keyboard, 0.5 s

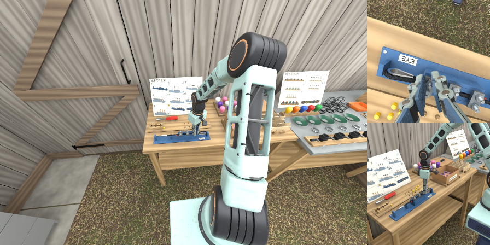R 80 646 522, 0 100 1, -78 0 -63, 13. Base. Camera 725, 0 73 69, 100 0 0

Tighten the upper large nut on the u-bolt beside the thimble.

> a8 s1 e58 x4
